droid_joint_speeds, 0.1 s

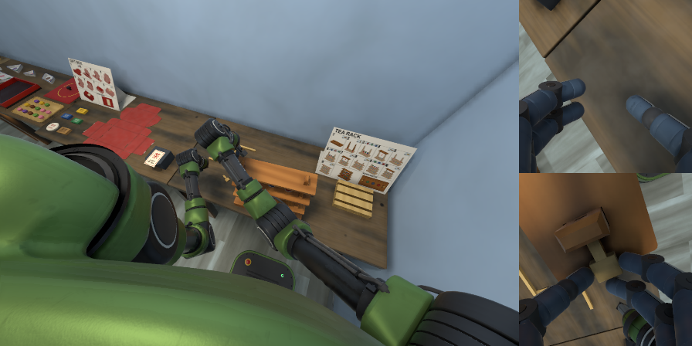R joints -58 41 72 -37 -98 -117, 467 277 1092, -2 0 -100, -96 27 2, 15, tips 0 -19 145, 12 20 147, -12 7 146. L joints 37 3 95 17 -75 84, 463 537 892, 6 54 -84, 66 -65 -38, 36, tips 0 27 145, 12 -26 146, -12 -26 146. Torso joints 730. Base. Camera 97 26 1720, 48 17 -86, 33 -94 0

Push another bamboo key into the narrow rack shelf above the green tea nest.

[0.00, 0.00, 0.00, 0.00, 0.00, 0.00, 0.80, 0.000, -0.032, 0.000, 0.000, 0.032, 0.000, 0.000, 0.074, -0.002, 0.00, 0.00, 0.00, 0.00, 0.00, 0.00, 0.72, 0.000, 0.000, 0.000, 0.000, 0.000, 0.000, 0.000, 0.000, 0.000, 0.000, 0.000, 0.000, 0.00]
